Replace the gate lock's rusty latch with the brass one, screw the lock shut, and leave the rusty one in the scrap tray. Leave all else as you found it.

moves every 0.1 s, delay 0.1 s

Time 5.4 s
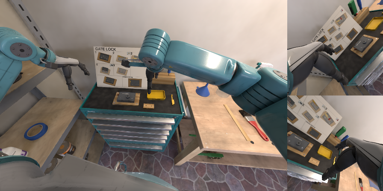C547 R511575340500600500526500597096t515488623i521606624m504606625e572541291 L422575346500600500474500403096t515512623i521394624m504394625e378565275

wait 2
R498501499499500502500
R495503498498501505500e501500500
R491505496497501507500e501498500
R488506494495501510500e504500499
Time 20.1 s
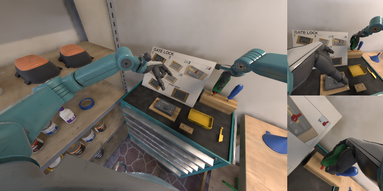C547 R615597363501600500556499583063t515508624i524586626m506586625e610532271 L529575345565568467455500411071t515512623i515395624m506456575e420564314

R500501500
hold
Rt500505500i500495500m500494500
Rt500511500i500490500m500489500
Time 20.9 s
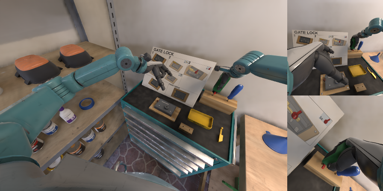C547 R615597363501600500556499583039t515520625i524574626m506573626e610532271 L529575345565568467455500411071t515512623i515395624m506456575e420564314

Rt501510498i499494499m500494498
Rt502524494i498487497m500487496
Rt503534488i498482495m499483494
Rt503533489
Rt503534488i498481495m499481494
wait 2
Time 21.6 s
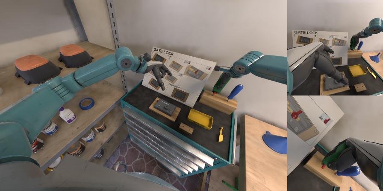C547 R615597363501600500556499583035t516521624i523572626m506572625e610532271 L529575345565568467455500411071t515512623i515395624m506456575e420564314

Rt502532489m500482494
Rt502531490i499483495m500483494
R499499500t502528491i499484496m500485495 Lt500493501i500503501
R499493500t502527492i499485496 Lt500491501i500505501
R499484500t502526492 L499499500
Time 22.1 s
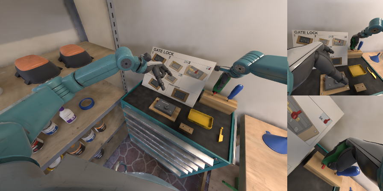C547 R615597363501600500556499583036t516521624i524572625m507572625e610531271 L529575345565568467455500411067t515508624i515396624m506456575e420564314

R500471500i498486497 L499499500i500506500
R499460499t501526493m499486496 Lt500496501i500505501
R497453498500499501500 Lt499500500i500503500
R495455495500499502500e502478490
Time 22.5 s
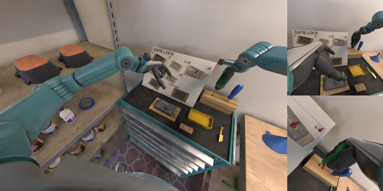C547 R614584363501600500556499583036t515521624i524572626m507572626e611525270 L529574345565568467455500411057t515502625i515403625m506456575e420564314

R489464485502499504500e510479483 Lt500501500
R482475475504498507500e520486473
R472488467505497510500e524491467
R463497465506497511500
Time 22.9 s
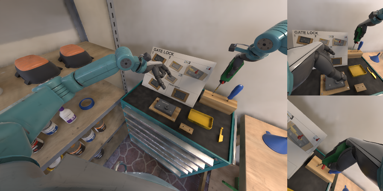C547 R608571355494600504554499584036t515521624i524572626m507572626e618519259 L529575345565568467455500411058t515503625i515404625m506456575e420564314

R453504470506497511500
R447507477505497511500
R444509482504497510500t503525493i499487497
R443509485505497510500
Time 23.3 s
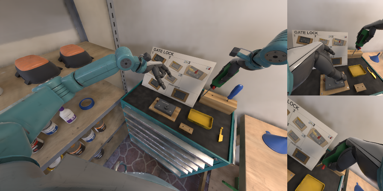C547 R588573344479597512550500586036t515520624i524572626m507572626e623520253 L529575345565568467455500411058t515503625i515404625m506456575e420564314

R443510486505497510500e496503508
R444510486504497509500t502527493m499486495e493502512
R446509486504497509500e492505514
R451508487504498508500e491506515
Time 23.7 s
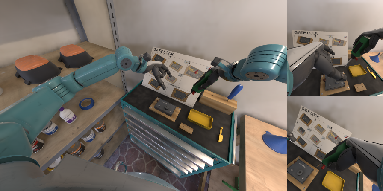C547 R564577338466592518547500588036t515520624i524572626m506572626e620522258 L529575345565568467455500411058t515503625i515404625m506456575e420564314

R463506490503498506500
R475503494502499504500
R488501497
hold
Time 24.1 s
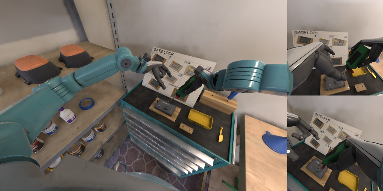C547 R549579335459589521545500589036t515520624i524572626m506572626e618524262 L529575345565568467455500411058t515503625i515404625m506456575e420564314

R500499500500500501500
R501499500
hold
L503503498
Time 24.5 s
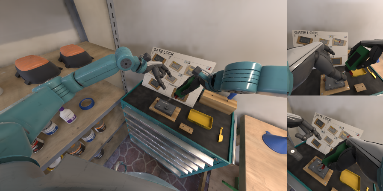C547 R549580335458588521545501589036t515520624i524572626m506572626e618524262 L529575345565568467455500411058t515503625i515404625m506456575e420564314

L508509494499499501500
L514517489499498501500
L521524486498497501500
L524527485498497501500
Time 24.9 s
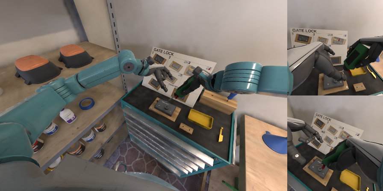C547 R549580335458588521545501589036t515520624i524572626m506572626e618524262 L533580342565568468457499410058t515502625i515404625m506456575e424568314

L523526487
L519520495
L515512504
L511505511
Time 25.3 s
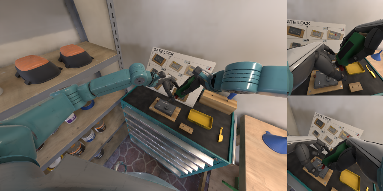C547 R549580335458588521545501589036t515520624i524572626m506572626e618524262 L542589338565568468458497409058t515502625i515404625m506456575e432573314

L509502514
L506501512
L502500506
L496497497
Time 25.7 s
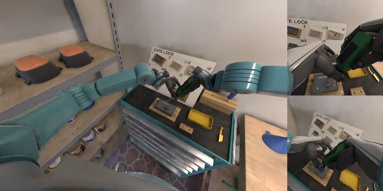C547 R549580335458588521545501589036t515521624i524572626m506572626e618524262 L545590343565569468458497409059t515504624i515404625m506456575e435572314

L489494490
Rt503526493 L481486491
L473477500
L472473506e475482503
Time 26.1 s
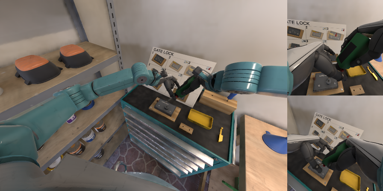C547 R549580335458588521545501589036t515521624i524572626m506572626e618524262 L540586340566568468459497409058t515503625i515404625m506456575e428571314

L477477507
L486486505
L494493503
hold
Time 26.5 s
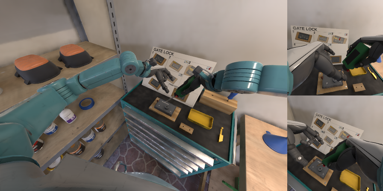C547 R549579335458588521545501589036t515521624i524572626m506572626e618524262 L531578343566568468459497409058t515503625i515404625m506456575e422566315

L500500500
hold
L499501500t500498500i500505501
L497504501501502501500t500492500i500510501
R499499500500500499500 L493507504502506501500t500489500i500513500
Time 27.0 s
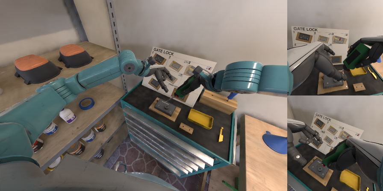C547 R549579335458588521545501589036t515521624i524572626m506572626e618524262 L531578343565569468458497409053t516500625i515408626m506456575e422566314

R495499502499500497500 L488512508504511502500t500490500i500510500
R490500505498500494500 L483517511505514503500t500490500i500510500
R482501510496500490500 L480520513505517503500t500490500i500512500
R475501513495500486500e461484532 L479521513506518504500t500491500i500512500
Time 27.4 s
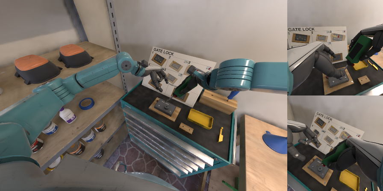C547 R545580337465592518545500589036t515521624i524572626m506572626e612522268 L524585347555573460441501419033t516487625i515422626m506456574e419566314

R470501515494500484500e451482534 L479521514507518504500t500491500i500511500
R468501516493500483500e446485532 L479522513507519504500t500491500i500506500
R468503515493500483500e442490529 L479522512506519504500t500491500i500504500
R469503515494501484500 L479521513506519504500t500493498i501510497m500500499
